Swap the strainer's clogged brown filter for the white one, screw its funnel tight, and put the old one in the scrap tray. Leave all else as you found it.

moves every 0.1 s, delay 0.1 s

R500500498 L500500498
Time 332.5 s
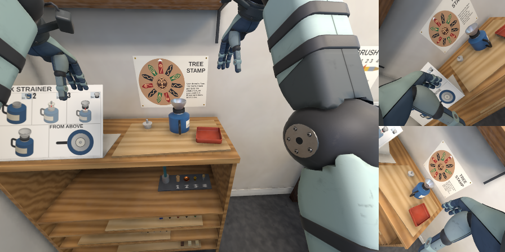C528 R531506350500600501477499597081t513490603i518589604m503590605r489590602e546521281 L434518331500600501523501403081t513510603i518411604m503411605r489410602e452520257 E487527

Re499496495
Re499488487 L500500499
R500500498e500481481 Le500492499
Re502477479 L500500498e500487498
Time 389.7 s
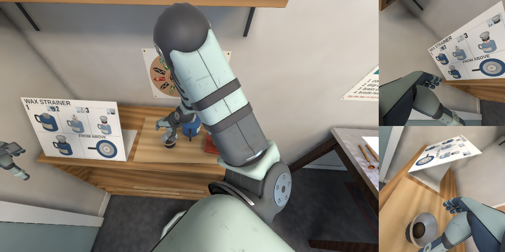C553 R477634341500600500414500551081t514484601i518594601m503594602r489595600e503521307 L390588285500600501570501428081t513510603i518411604m503411605r489410602e403529201 E456552

hold
Rt499500500
hold
R501500499
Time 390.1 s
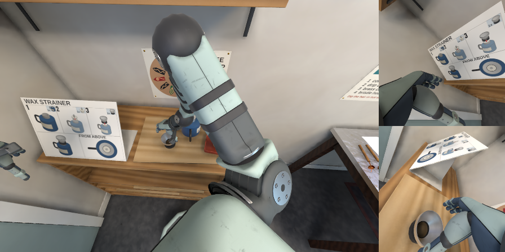C553 R477637341500600500414500552081t513485601i518594601m503594602r489595600e501524310 L390588285500600501570501428081t513510603i518411604m503411605r489410602e403529201 E456552

R501507500
R502514501t500502501m500499501r500499501
R502515501t500504502i500496502m500496502r500497502
R501513500t500504501i500499500m500499500r500495502
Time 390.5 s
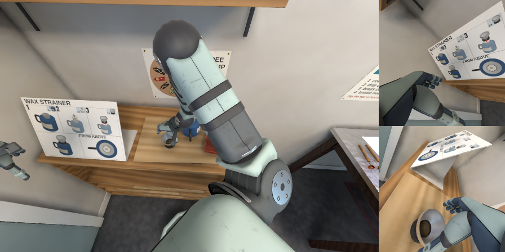C552 R478641341500600500414500552081t513485601i518594601m503594603r489594600e500527312 L390588285500600501570501428081t513510603i518411604m503411605r489410602e403529201 E456552

R501511499t500501500i500501500m500499500r500499501
R501510499t500503501i500499501m500497501r500497501
Rt500505502i500494503m500493502r500494501
Rt500509502i500490503m500490501r500490501
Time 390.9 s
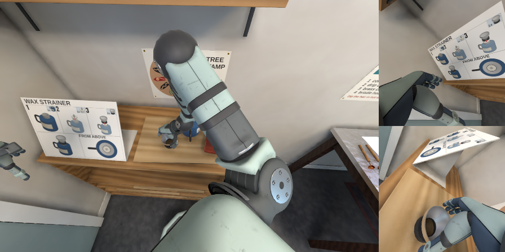C553 R478646341500600500414500552081t513489602i518592602m503591604r489590602e499531316 L390588285500600501570501428081t513510603i518411604m503411605r489410602e403529201 E456552

Rt500508502i500489502m500493501r500495500
Rt499506501m500494501r500496500
R501500499t499501501i500492500m500494500r500494500
Rt500508502i499490501m500492500r500491500
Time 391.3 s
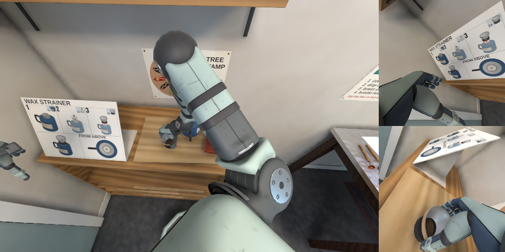C553 R478646341500600500414500552073t513496604i518581605m503583605r489582602e499532316 L390588285500600501570501428081t513510603i518411604m503411605r489410602e403529201 E456552

Rt501517503i499488501m500492500r500492500
Rt501519503i499491501r500497500
Rt500520503
Rt500519503i500491501
Rt500518503r501498500
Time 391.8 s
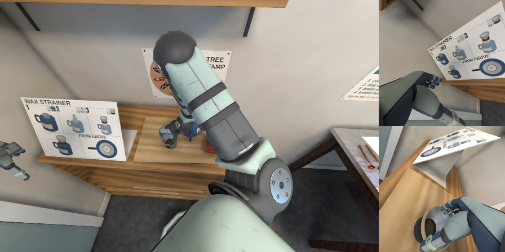C552 R477646341500600500414500552072t513495605i518578605m503580605r489577602e499532316 L390588285500600501570501428081t513510603i518411604m503411605r489410602e403529201 E456552

hold
R501498500500498501500
R501487499500488501500
R502473500500475500500
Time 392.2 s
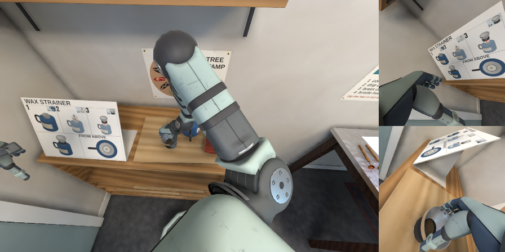C552 R478645341500600500414500551072t513495605i518579606m503580605r489578602e499531316 L390588285500600501570501428081t513510603i518411604m503411605r489410602e403529202 E456552

R503462500500463500500
R504458499500456501500
R505459500500452501500
R505462502500452500500e511496503
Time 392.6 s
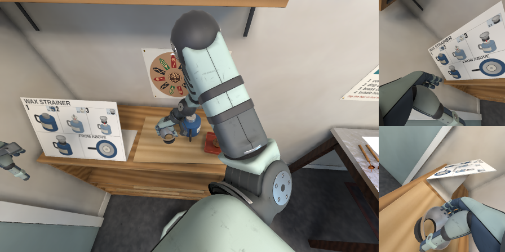C553 R478632341500600500400500505072t513495605i518579606m503581605r489578602e509524316 L390588285500600501570501428081t513510603i518411604m503411605r489410602e403529201 E456552

R506465504500452500500e507502506
R508468505500452500500
R510472507500452500500
R512474509500452499500e514514520
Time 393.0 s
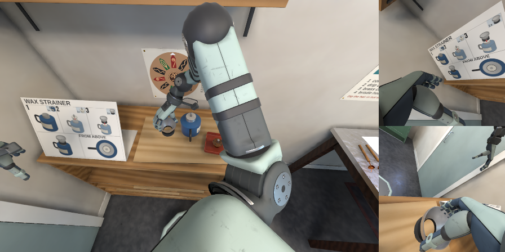C553 R481617342500600501420501440072t514495605i518579606m503581605r489578602e514523318 L390588285500600501570501428081t513510603i518411604m503411605r489410602e403529201 E456552

R517475512500452499500e523516524
R521476517500453500500e528520526
R526483522500453500500e525525526
R529489525500453499500
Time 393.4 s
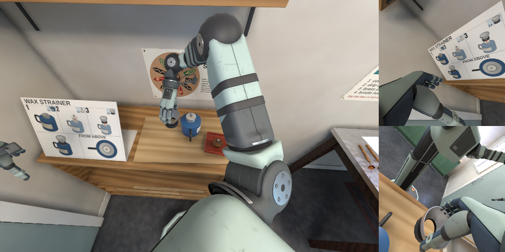C553 R487606348500600501478501402072t514495605i518579606m503581605r489578602e522528326 L390588285500600501570501428081t513510603i518411604m503411605r489410602e403529201 E456552

R530496525501453499500e502521514
R528500524501453500500e486510502
R524502520500452499500t498518502i499490500m501493500r500498500e471502493
R520503516500455499500e461502488
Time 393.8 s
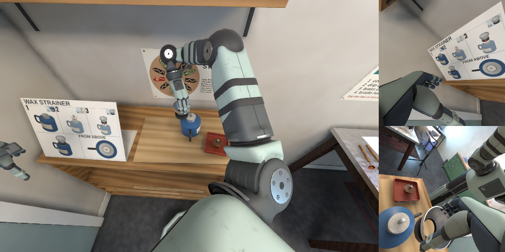C553 R498604359498600502546502411072t514495605i518579606m503581605r489578602e524536331 L390588285500600501570501428081t513510603i518411604m503411605r489410602e403529201 E456552

R516507511500466499500e453505483
R513510508500477499500e450508479
R510509507501485500500e458510482
R506504504501492500500e478507490
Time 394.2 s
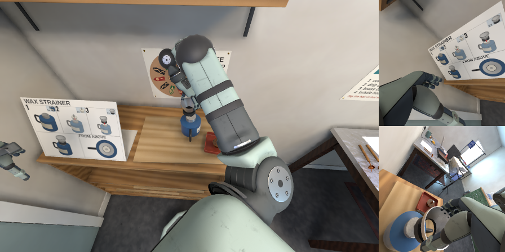C553 R506607366499600501584501445071t512496605i518578605m503581605r489578602e506537325 L390588285500600501570501428081t513510603i518411604m503411605r489410602e403529201 E456552

hold
Rt501517502
hold
hold
